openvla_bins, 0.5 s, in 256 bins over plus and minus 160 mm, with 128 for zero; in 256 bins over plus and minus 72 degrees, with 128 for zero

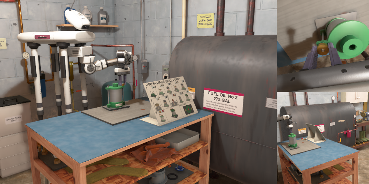R -120 -64 1932, 2 98 21, -80 14 -58, 27. Base. Camera 542, -1 -98 -21

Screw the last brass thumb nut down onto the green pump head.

129 123 127 128 128 128 98 128 128 128
